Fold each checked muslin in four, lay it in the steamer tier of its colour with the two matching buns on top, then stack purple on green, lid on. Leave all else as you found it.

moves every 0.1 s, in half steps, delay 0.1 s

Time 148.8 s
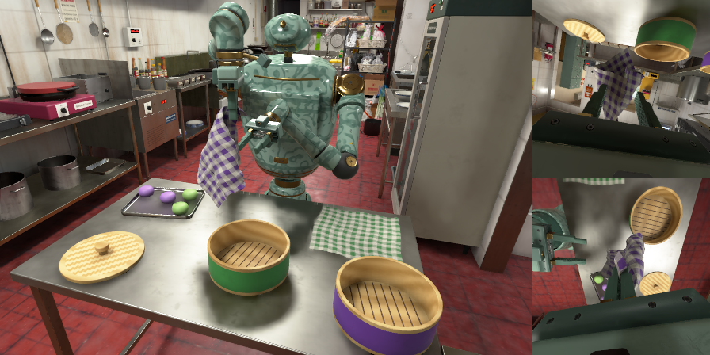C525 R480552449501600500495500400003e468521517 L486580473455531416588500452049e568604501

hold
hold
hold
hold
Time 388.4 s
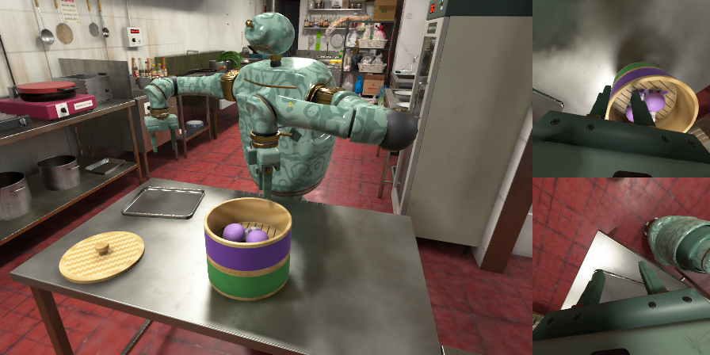C525 R402605537500600500587500549060e395556609 L502594429500600500526500403035e570547417

L528500501
hold
hold
hold
L500500500 B500500503
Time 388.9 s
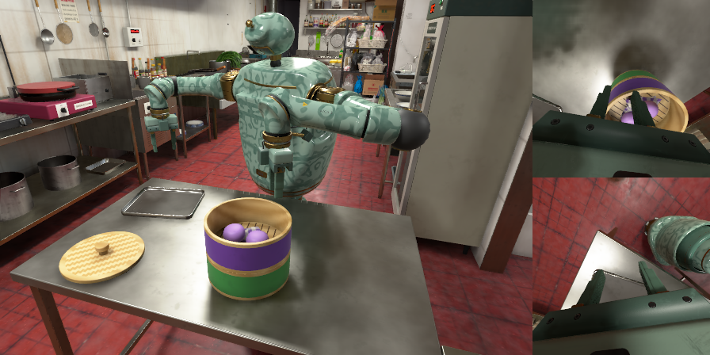C525 R402605537500600500587500549060e395556609 L507594429500600500525500403035e578548419

B501500511
B501500524
B502501536
B502501547
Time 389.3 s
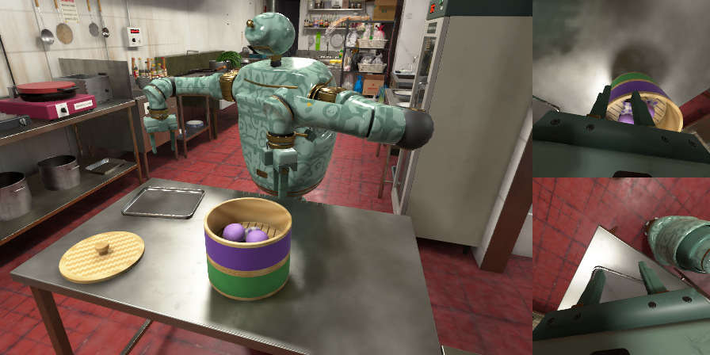C525 R403605531500600500584500554060e391556600 L512594428500600500530500405035e586548422

B503501557
B503501564
B504501570
B504501574
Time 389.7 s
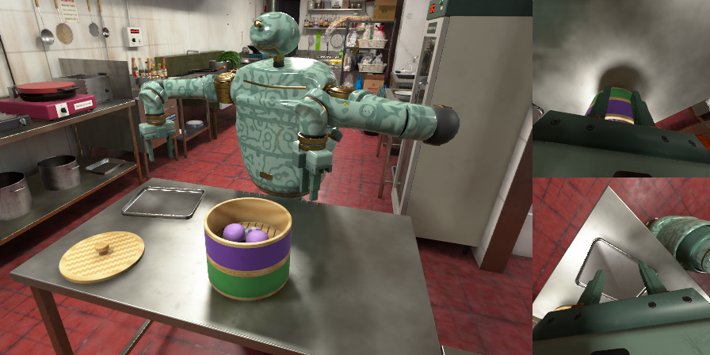C525 R408605508500600500574500568060e383556573 L534594427500600500547500412035e609548435

B504501576
B504501577
B504501573
B503501568
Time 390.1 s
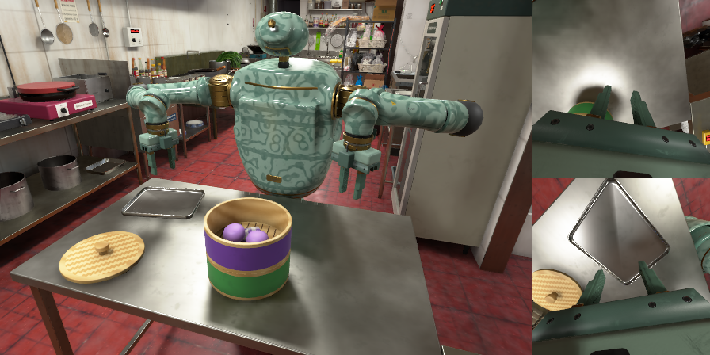C525 R420605481500600500556500583060e381556538 L561594431500600500566500425035e632548456

B503501562
B503500554
B502500544
B502501533
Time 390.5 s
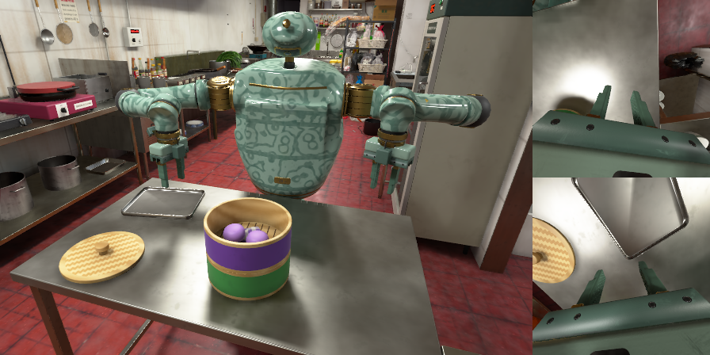C525 R433605462500600500540500591060e384556514 L581594438500600500578500438035e645548474

B501501521
hold
hold
hold
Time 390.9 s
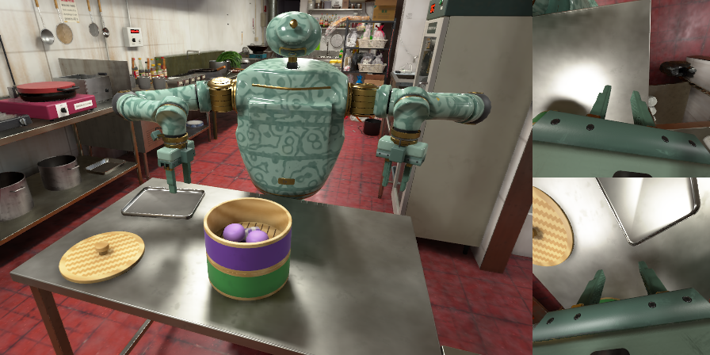C525 R438605457500600500536500593060e385556508 L587594441500600500581500442035e648548479

hold
hold
hold
hold
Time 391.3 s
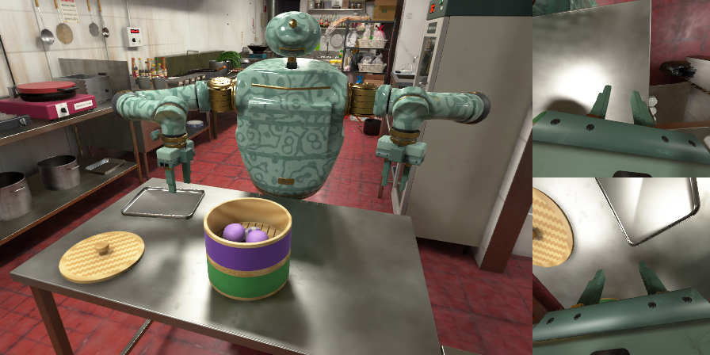C525 R437605458500600500536500593060e385556509 L587594441500600500581500442035e648548478

R482500486500502500503
R463502468
R442504448500504500500
R427504434500506500500
